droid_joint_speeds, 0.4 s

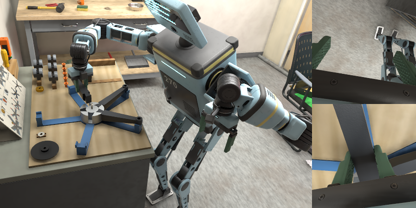R joints 117 63 -91 112 -89 91 140, 459 -326 121, 0 0 -100, -100 3 -1, 34. L joints 157 87 -98 130 -65 114 -132, 298 398 275, 0 0 -100, 0 -100 0, 110. Torso joints 432. Base. Camera 957 823 930, -54 -61 -58, -79 60 9

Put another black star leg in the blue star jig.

[-0.03, -0.01, -0.01, -0.03, 0.00, -0.01, -0.02, 1.00, 0.00, 0.00, 0.00, 0.00, 0.00, 0.00, 0.00, 0.00, 0.000, 0.000, 0.000, 0.000]
